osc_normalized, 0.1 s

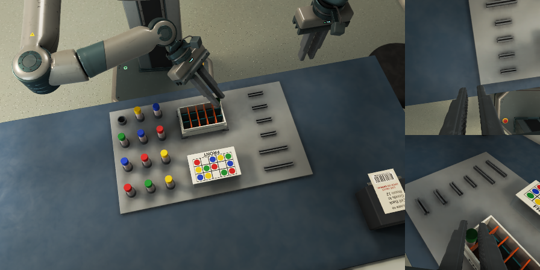R 512 228 885, 43 57 -70, 80 -60 0, 19. L 461 479 1013, 0 0 -100, 14 -99 0, 17. Base. Camera 1053 152 1791, -42 2 -91, 6 100 0

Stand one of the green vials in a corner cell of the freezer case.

[0.000, 0.000, 0.000, 0.000, 0.000, 0.000, 0.47, 0.000, 0.000, 0.000, 0.000, 0.000, 0.000, 0.73, 0.000, 0.000, 0.000]
